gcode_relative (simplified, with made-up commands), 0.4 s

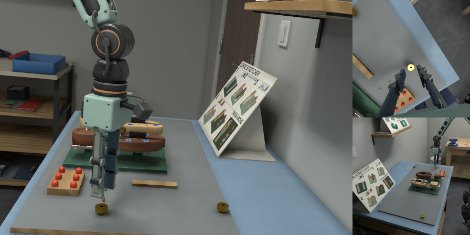R 490 -82 883, 0 0 -100, -36 -93 1, 38. Base. Camera 546 -853 1229, 9 96 -25, 99 -7 10

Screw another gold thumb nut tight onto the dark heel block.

G91 G1 X-0.8 Y0.2 Z-14.0 A0.4 B-0.2 C9.6 S38.2
